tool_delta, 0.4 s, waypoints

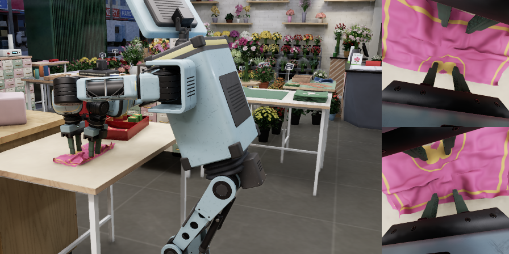R -404 510 1519, -13 99 5, 34 -1 94, 36. L -493 511 1552, 6 100 -2, -33 0 -94, 36. Base. Camera 525, 0 25 97, 100 -2 0

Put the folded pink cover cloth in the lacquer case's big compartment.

R501500503500499500490 L500500503500500500490 B500500500
